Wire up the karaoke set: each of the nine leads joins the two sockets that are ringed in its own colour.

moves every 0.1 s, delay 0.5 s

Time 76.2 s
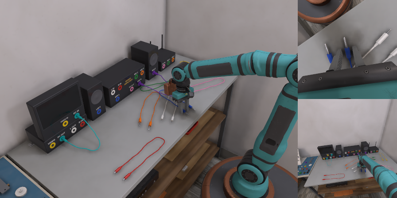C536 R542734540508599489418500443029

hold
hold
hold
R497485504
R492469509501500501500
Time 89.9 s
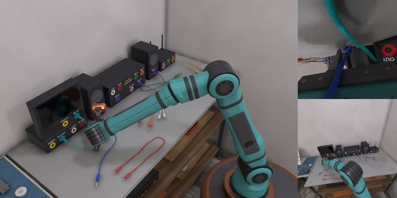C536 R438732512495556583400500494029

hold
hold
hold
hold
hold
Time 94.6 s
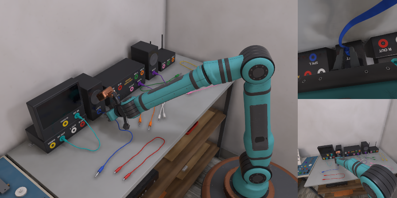C536 R438726527436558550438501421014

hold
R488498508
hold
hold
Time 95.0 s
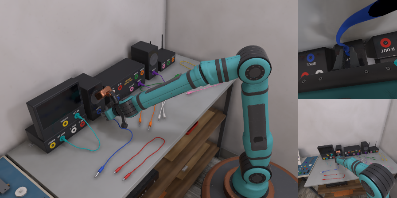C536 R436726529436558550439501421013

hold
R502498500500500500500
R502498499
hold
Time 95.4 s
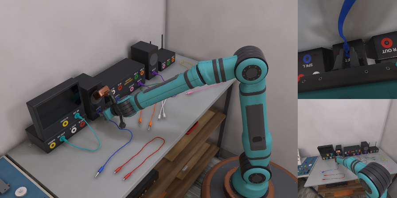C536 R433726530435558550439500420013

hold
hold
R508495493500503500529
R514491487500507500500
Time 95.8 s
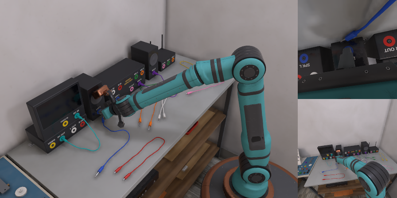C536 R431726532434556550440500420000

R515489484500518500500
R512489485500528500500
R507491486500535500500
R505492486500538500500
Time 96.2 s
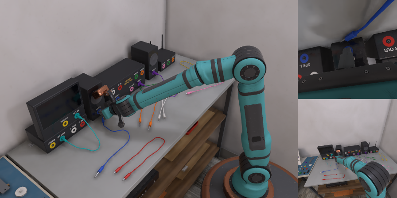C536 R432726532434556550440500420000

R503492487501537500500
R502492488501533500500
R502493489501527500500
R501493489501520500500
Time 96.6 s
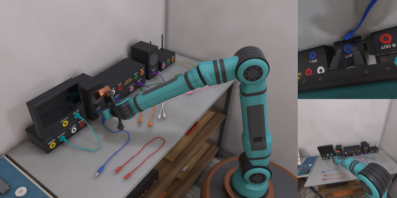C536 R435723527443556560428500431029

R501494493500513500500
hold
hold
hold
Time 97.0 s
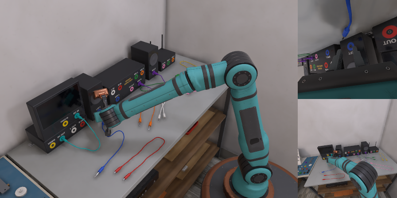C536 R436721523471556577406500465029

hold
R503509497501506500500
R504518494501511500500
R503526494500513500500
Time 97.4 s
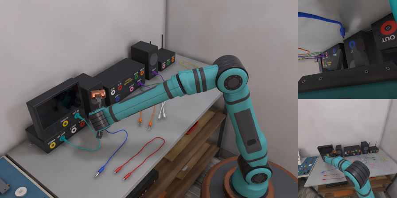C536 R436719521485556581402500482029

R503528496500511500500
R503524499500507500500
R502519499
R502511500
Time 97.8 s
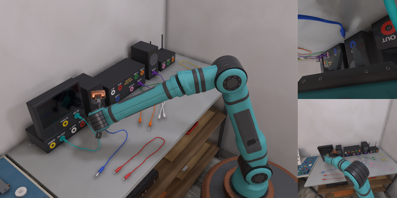C536 R437721520488556582401500486029

R501505500
hold
hold
hold
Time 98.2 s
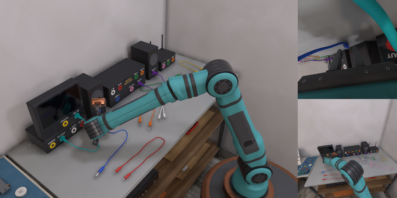C536 R437730519497556583400500497029

R501499500500501500471
hold
hold
R501498500500500500500
hold
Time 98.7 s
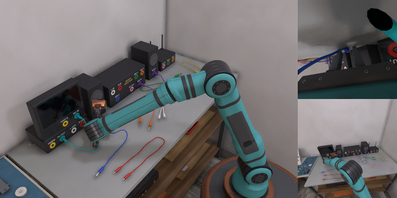C536 R437732519498556583400500498029

hold
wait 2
R502498501
hold
hold
